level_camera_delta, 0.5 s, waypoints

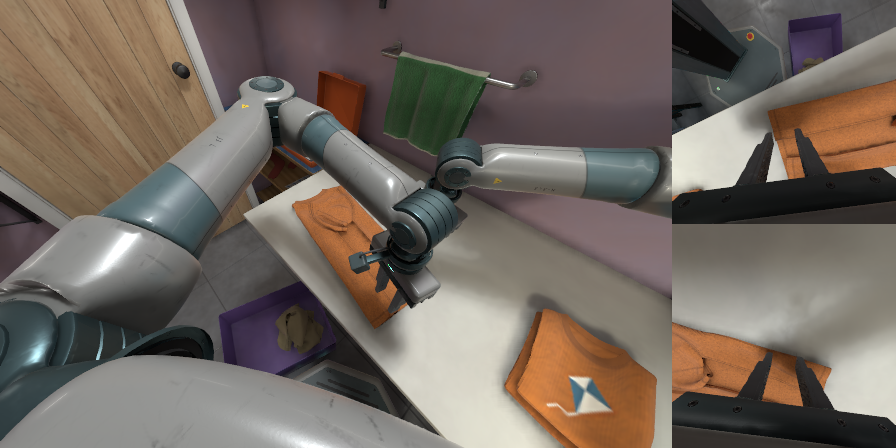R 204 497 349, -5 100 5, 60 7 -80, 43. L 113 487 193, 0 100 0, -44 0 90, 40. Base. Head 18 50. Camera 567, 0 77 64, 100 0 0

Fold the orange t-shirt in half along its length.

R525500417494511495497 L477509482500489500500 B500500500
